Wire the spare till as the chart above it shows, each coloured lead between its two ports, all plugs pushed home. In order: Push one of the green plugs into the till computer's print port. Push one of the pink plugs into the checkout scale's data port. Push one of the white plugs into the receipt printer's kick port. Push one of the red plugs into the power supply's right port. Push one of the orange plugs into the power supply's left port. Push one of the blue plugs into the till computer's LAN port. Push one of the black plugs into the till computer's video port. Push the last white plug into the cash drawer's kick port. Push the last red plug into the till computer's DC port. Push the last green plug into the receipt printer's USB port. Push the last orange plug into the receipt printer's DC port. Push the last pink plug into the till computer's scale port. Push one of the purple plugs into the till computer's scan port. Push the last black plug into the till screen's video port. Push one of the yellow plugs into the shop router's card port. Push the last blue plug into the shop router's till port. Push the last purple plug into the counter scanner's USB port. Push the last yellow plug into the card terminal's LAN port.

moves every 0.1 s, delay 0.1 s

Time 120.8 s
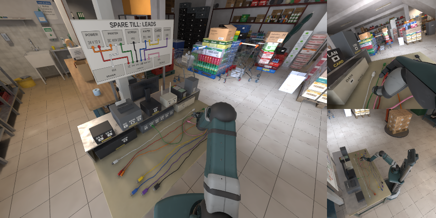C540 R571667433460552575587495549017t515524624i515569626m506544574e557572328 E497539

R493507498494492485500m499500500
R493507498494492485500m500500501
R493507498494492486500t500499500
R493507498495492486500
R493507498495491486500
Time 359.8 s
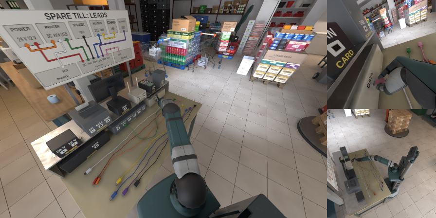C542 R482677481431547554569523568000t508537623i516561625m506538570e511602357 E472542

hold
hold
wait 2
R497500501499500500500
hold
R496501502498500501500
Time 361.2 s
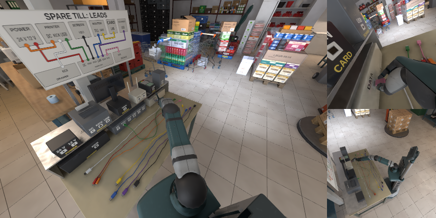C542 R482677482431548554570528566000t507537623i516561625m506538570e510603357 E472542

R496502499505501503500
R496502499505501504500
R495502499504501503500
hold
hold
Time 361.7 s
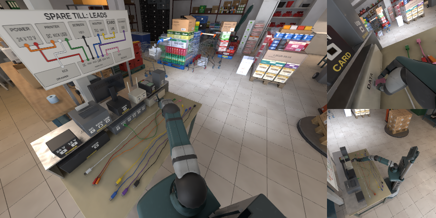C542 R481677481430541558570526566000t508537623i516561625m506538570e510603357 E472542

hold
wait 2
R493501501
R492501502499499499500
R490501502498498498500
R489501502
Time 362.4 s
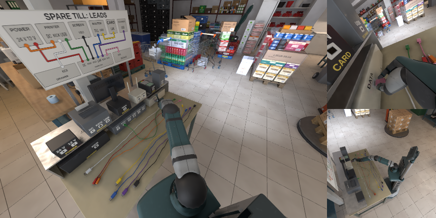C542 R481678482430542557570527566000t508537623i516561625m506538570e510604357 E472542

R489501502500499500500
R490501502
R491501501501499501500
hold
hold
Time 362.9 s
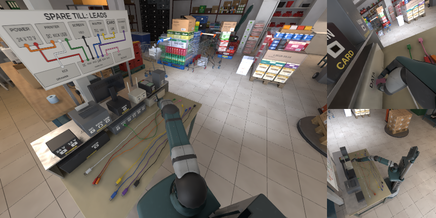C542 R479677482429542557569527567000t507538623i516562626m506538570e509604357 E472542

hold
hold
R491502501
R490502502
R490502502
hold
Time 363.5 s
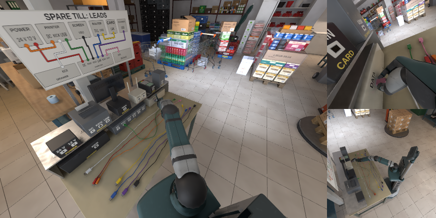C542 R479677483429542557569527567000t507538622i516562626m506538570e509605358 E472542

hold
hold
R495502501
R498501500500500500500
R501501500
R502500499500500500500
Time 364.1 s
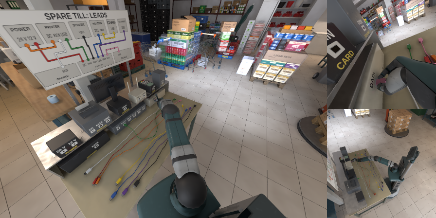C542 R480677482429542557570527567000t507538623i516561626m506538570e510604357 E472542

R501500498
R501500499500500500500
R501500499
hold
Rt507518493i503480492m500499501
Rt502506498i501493498
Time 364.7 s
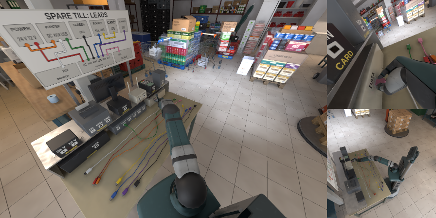C542 R481677482430542557570526566000t508537623i516561626m506538570e510604357 E472542

Rt500499500i500501500m500500499
Rt500497500i499503500m500501499
R500500499t500496500i499505500
Rt504488500i499510499m500502501
Rt506489501i499508500m500502500
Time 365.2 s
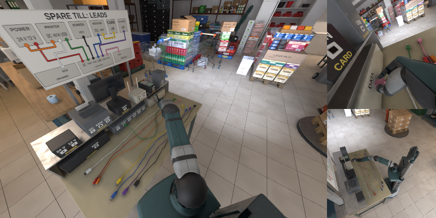C542 R481678482429542557570527566004t508533623i516565626m506538570e510604357 E472542

Rt506493501i500504500m500504503
hold
Rt502500500i500498500m500503503
R501499499m500501501
R504497497m500501501
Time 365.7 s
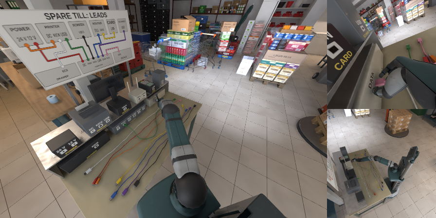C542 R481678482429542557570527566018t514524624i516571626m506542573e510604357 E472542

R509495494500501500500t501500500m500501501
R513493490500501499500
R516490488500501499500
R517490487500502499500
R515491489
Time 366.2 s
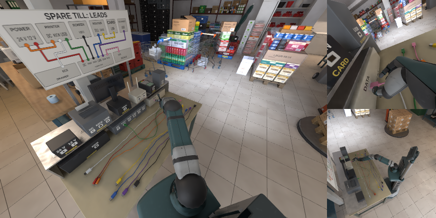C542 R487674477431542559571526565018t515524624i515570626m506543574e512596356 E472542

R509495493
hold
hold
hold
hold
R510495493500501500500t500502500i500497499
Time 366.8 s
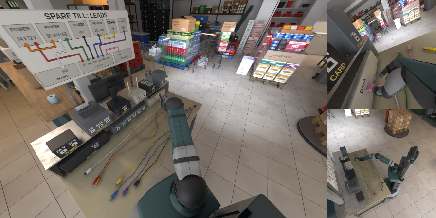C542 R490672475432543560572525564018t515524624i515570626m506543574e514591354 E472542

R521489485500503500500t501506499i501493498m500500498
R529483476500503499500t500502500i500497500m500501500
R529482470500502497500t500505499i500495499m500500498
R519483462500498492500t500497501i499503501m500500501
R506486457499494488500
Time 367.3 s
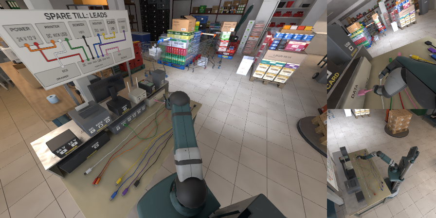C542 R502665464436545562575523562011t515528624i516565625m506544573e518579349 E472542

R493490458499490485500
R484494462500488485500i500502500
R480497466500488485500
R478498467500487485500
R476498467500487486500
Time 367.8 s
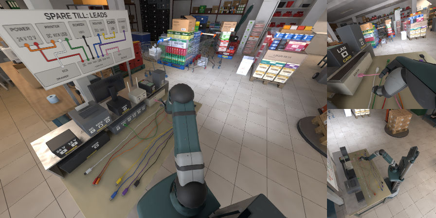C542 R498662443439561551566504575016t515525625i516569625m506543574e518563339 E472542

R476498467500487486500
R477498467500487486500
R476498467501486487500
R476498467501486487500
R476498466501486487500
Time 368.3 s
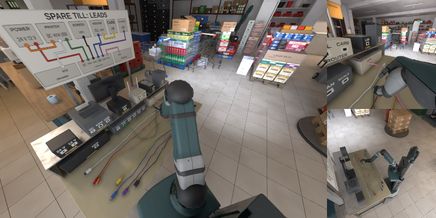C542 R486661425446575538545488588016t515525625i516569625m506543574e514555330 E472542

R476498466501486488500
R476498466501486488500
R476499466501485488500
R476499466502485488500
R476498466502485489500
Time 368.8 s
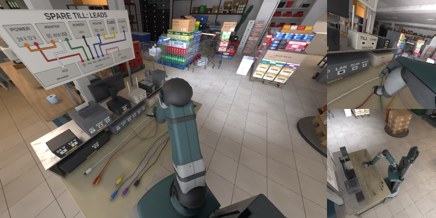C542 R475661406457586527517478596016t515525625i516569625m506543574e510549321 E472542

R476498466502485489500
R476499465502485489500
R476499465503485490500
R476499465503484490500
R476498465503484490500
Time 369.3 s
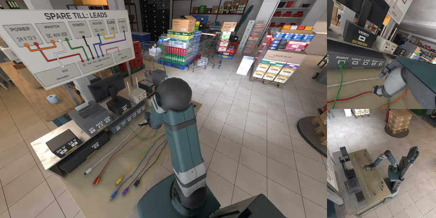C542 R464660388468592521485473595016t515525625i516569625m506543574e507544312 E472542

R476498464503484491500
R476499464503484492500
R476499464503484492500
R476499464503483492500
R476499464504483492500
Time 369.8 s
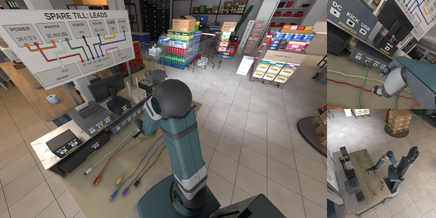C542 R453659370478596520453472584016t515525625i516569625m506543574e505541303 E472542

R476499464504483493500
R476499464504483493500
R477499464504483493500
R477499463504483494500
R476499463504483494500
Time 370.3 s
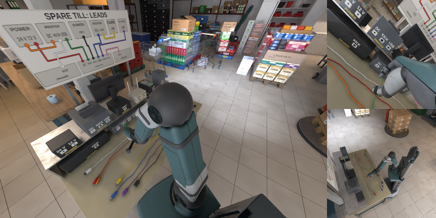C542 R442659352486596522426475563016t515525625i516569625m506543574e504539295 E472542

R475499465504483495500
R474499465505483495500
R476499463505483495500
R479499461505483495500
R480499462505483495500
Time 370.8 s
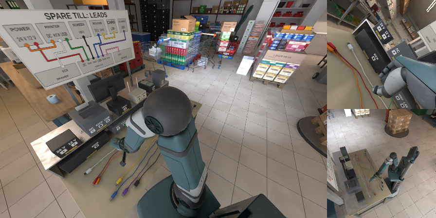C542 R430659334488595527408479534016t515525625i516569625m506543574e502538289 E472542

R479499462505483495500
R477499462505483496500
R477499463506483497500
R478499463506482496500
R478499462506482496500
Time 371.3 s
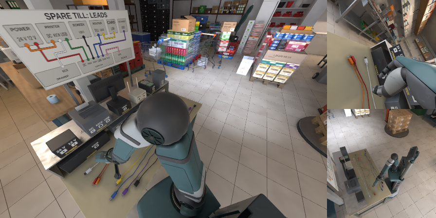C542 R420658316486593534401485501016t515525625i516569625m506543574e500538284 E472542

R478499462506483497500
R479500463506483497500
R479499463507483498500
R480499463507483498500
R480499464507484498500
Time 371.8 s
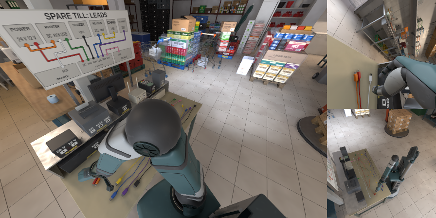C542 R408657297480589540405493468016t515525625i516569625m506543574e496539280 E472542

R482500466506485498500
R484500469506486498500
R487500474505488499500
R492499484503493500500
hold
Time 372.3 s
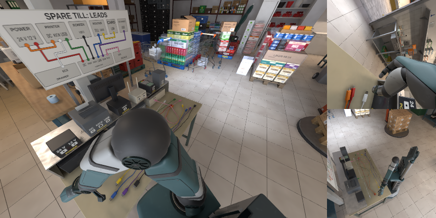C542 R400657283472585545416501446016t515525625i516569625m506543574e491540276 E472542

R500500498
hold
hold
hold
B499500498
B497500491
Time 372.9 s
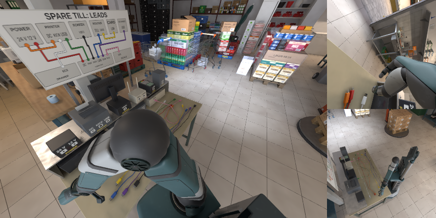C542 R399657282472585544416501445016t515525625i516569625m506543574e491540275 E472542

B495500480
B492500468
B489500458
R501500501 B487501449
B485501441
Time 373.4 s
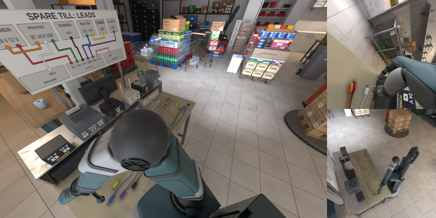C542 R399657282472585544416501445016t515525625i516569625m506543574e491540275 E472542

B483501435
B481501430
R500499500 B479501424
B478502420
B478502418
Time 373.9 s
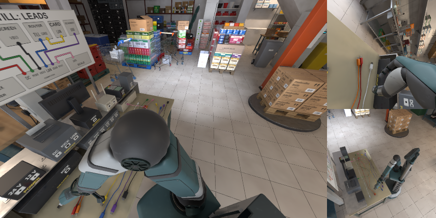C542 R400657282472585545416501445016t515525625i516569625m506543574e491540276 E472542

R500500501 B479502419
B479502421
B480502423
B480502427
B482501433
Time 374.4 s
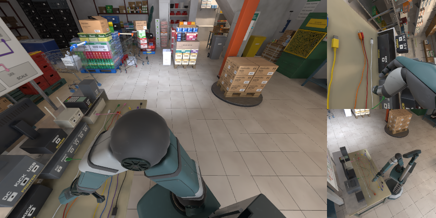C542 R399657282472585545416501445016t515525625i516569625m506543574e491540276 E472542

B484501440
R500500500 B486501446
B488501454
B490501465
R500500500 B493501475
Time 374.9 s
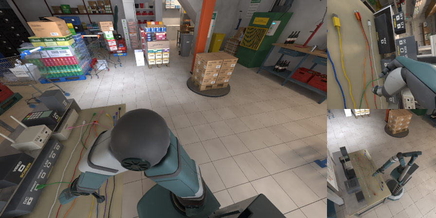C542 R399657282472585545416501445016t515525625i516569625m506543574e491540276 E472542

R500500499 B496500485
B498500493
B494500493
B486501486
B476501478
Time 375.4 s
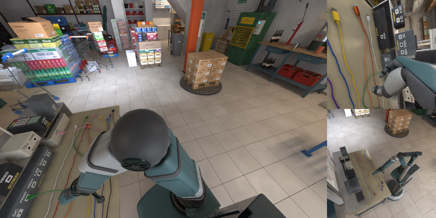C542 R400657282472585544416501445016t515525625i516569625m506543574e491540275 E472542

B468501472
B460501465
B453502456
R501500501 B446503449
B441503444
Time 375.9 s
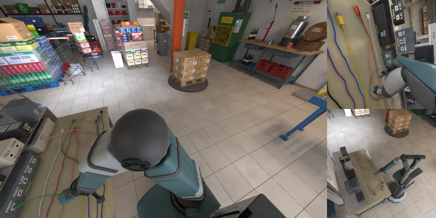C542 R400657282472585544416501445016t515525625i516569625m506543574e491540275 E472542

B436504440
B433504436
B430504434
B429505432
B428505430
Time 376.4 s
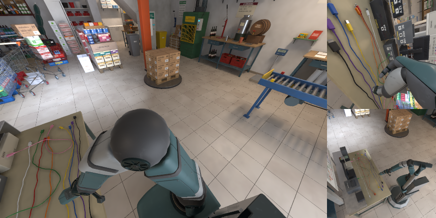C542 R400657282472585544416501445016t515525625i516569625m506543574e490540275 E472542

B429505433
B431504436
B434504438
B438504441
B444504445
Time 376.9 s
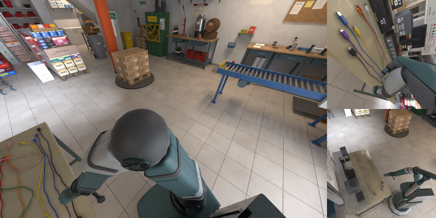C542 R400657282472585545416501445016t515525625i516569625m506543574e490540276 E472542

B450503452
B457502460
R499500500 B464502468
B471501475
B480501484
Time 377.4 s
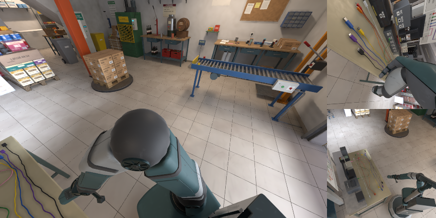C542 R399657282472585545416501445016t515525625i516569625m506543574e490540276 E472542

R500500500 B489501492
B496501500
B498501510
B496501521
R500500498 B493501534
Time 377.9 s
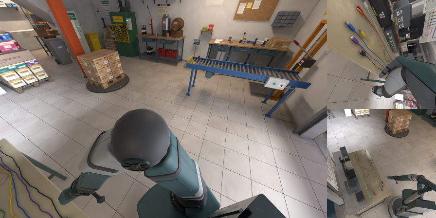C542 R400657282472585544416501445016t515525625i516569625m506543574e491540275 E472542

B490500548
B488500560
R500499499 B486500569
B484500576
B483499582
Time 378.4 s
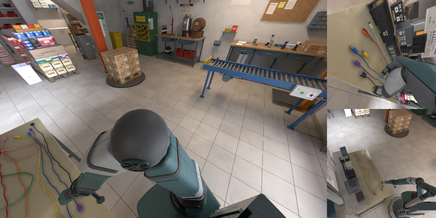C542 R399657282472585544416501445016t515525625i516569625m506543574e491540275 E472542

B483499585
B483499584
R501500500500500500500 B483499580
B484499575
B486499568
